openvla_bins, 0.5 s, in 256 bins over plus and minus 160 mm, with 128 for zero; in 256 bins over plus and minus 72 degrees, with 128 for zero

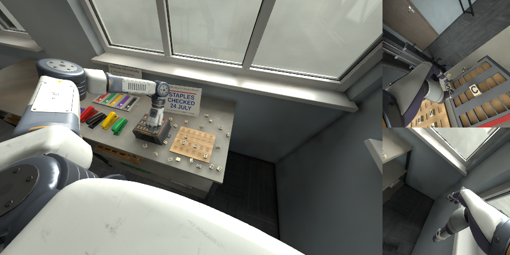R 548 203 309, 0 60 80, 38 -74 56, 96, tips 15 -12 123, 21 106 124, 4 106 125, -13 107 122, -28 104 102. L -195 11 697, 0 60 80, 33 -76 57, 9, tips 16 -29 125, 16 -62 126, 6 -44 66, -10 -41 59, -22 -41 53. Base. Head 22 53. Camera 673, 0 -60 -80

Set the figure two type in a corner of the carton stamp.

128 128 128 128 128 128 255 128 128 128 128 128 128 128 128 128 128 128 128 128 128 128 128 131 131 128 128 128 0 127 128 127 128 128 128 128 128 128 128 128 128 128 128 128 128 128 128 128 128
